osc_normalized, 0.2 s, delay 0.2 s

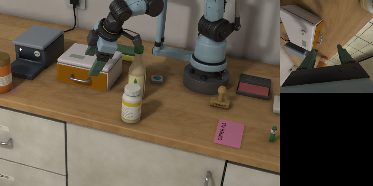R 267 -313 142, -16 -43 -89, 80 47 -37, 71. Camera 1381 139 760, -83 -22 -51, -30 95 7

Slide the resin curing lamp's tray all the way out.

[-0.016, -0.159, -0.123, 0.009, -0.115, -0.275, -0.51]
